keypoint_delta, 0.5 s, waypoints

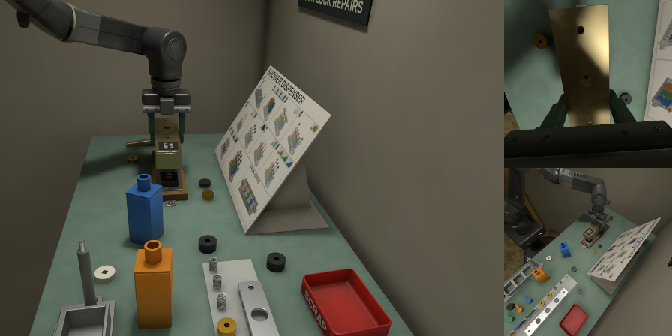R -184 389 907, 0 100 0, 97 0 23, 58. Camera 498, 3 45 89, 100 -8 0

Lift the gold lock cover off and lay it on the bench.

R465446487510500502490500498
